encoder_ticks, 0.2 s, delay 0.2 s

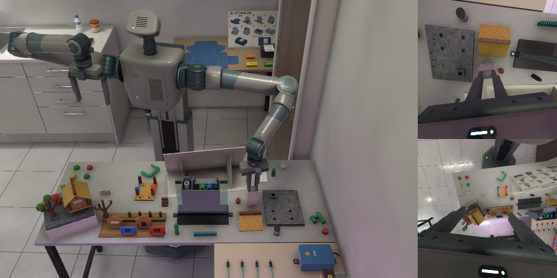R joints 129 34 -88 114 -51 97 -96, 425 -120 584, 0 0 -100, 0 100 0, 128. L joints 97 98 -123 117 -103 68 51, 340 582 129, 0 0 -100, 49 -87 0, 25. Torso joints 810. Base. Camera 1633 743 1491, -74 -22 -63, -26 96 -2
3511,2431,1050,3349,1472,3154,957,128,3156,3164,649,3382,873,2821,2630,25,810,0,0,2048

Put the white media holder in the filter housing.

3511,2431,1050,3349,1472,3154,956,128,3193,3202,778,3476,927,2984,2772,0,810,0,0,2048
